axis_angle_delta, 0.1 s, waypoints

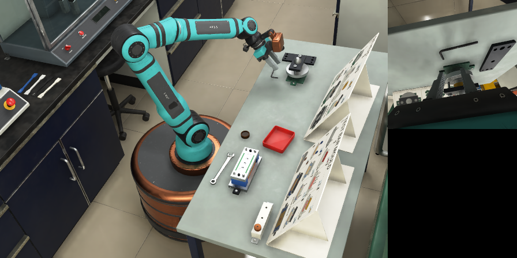R 293 370 64, 57 21 -79, -34 94 1, 37. Camera 1250 -1071 1370, -53 49 -69, 75 64 -13

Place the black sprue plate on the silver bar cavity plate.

position: 1.1 6.8 3.6; rotation: 0.26 -0.93 0.26 1.4; gripper: 7.1
